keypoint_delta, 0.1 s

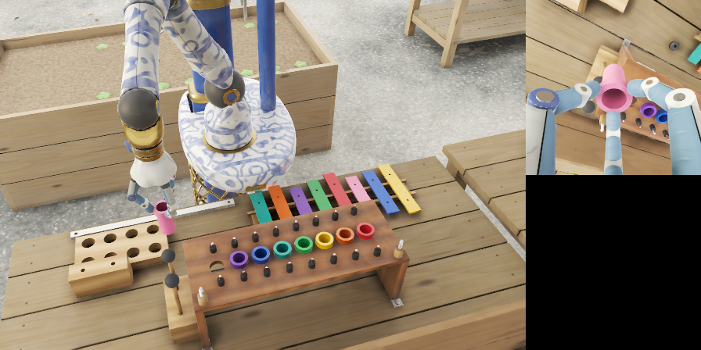R -240 727 712, -1 100 0, 98 1 19, 35, tips 0 -25 146, 23 13 146, -22 13 145. Base. Camera 1040, -2 67 74, 100 3 0

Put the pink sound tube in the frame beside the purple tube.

R524496488517501502488500497t500516493i480489490m518488491 B500500500
